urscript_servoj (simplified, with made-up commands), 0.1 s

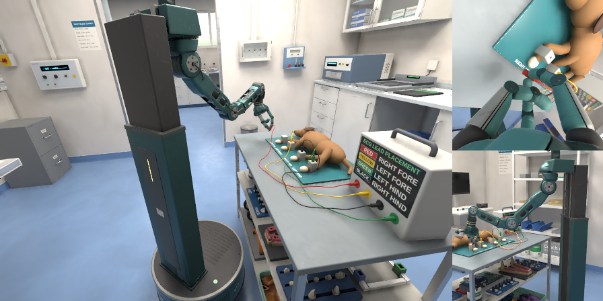R joints 9 38 78 6 -104 105, 581 -145 104, -5 -54 -84, -41 -75 51, 18, tips 0 29 106, 9 5 153, -11 6 153. Torso joints 622. Base. Camera -553 -673 518, 72 55 -42, 59 -81 -5
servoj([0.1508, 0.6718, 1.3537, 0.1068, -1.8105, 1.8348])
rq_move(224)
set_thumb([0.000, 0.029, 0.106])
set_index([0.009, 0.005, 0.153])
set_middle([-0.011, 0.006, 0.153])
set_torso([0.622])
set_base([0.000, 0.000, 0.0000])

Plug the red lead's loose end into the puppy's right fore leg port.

servoj([0.1339, 0.7124, 1.2451, -0.0362, -1.7852, 1.7560])
rq_move(249)
set_index([-0.001, -0.001, 0.147])
set_middle([0.000, -0.001, 0.147])
set_base([0.000, 0.000, 0.0003])
